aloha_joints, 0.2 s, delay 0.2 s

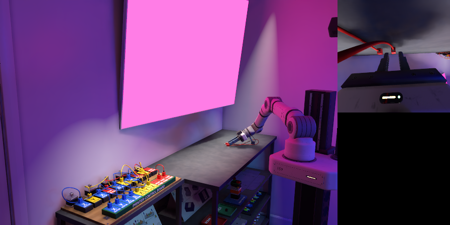R joints 131 77 55 67 68 54, -256 -661 29, 62 -58 -52, 69 73 0, 25. Torso joints 557. Base. Camera 1583 672 654, -66 -73 -18, -74 67 0
[2.280, 1.337, 0.962, 1.170, 1.188, 0.938, 0.23, 0.557, 0.000, 0.000, 0.000]

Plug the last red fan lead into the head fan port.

[2.265, 1.360, 0.943, 1.176, 1.175, 0.943, 0.23, 0.557, 0.000, 0.000, 0.000]
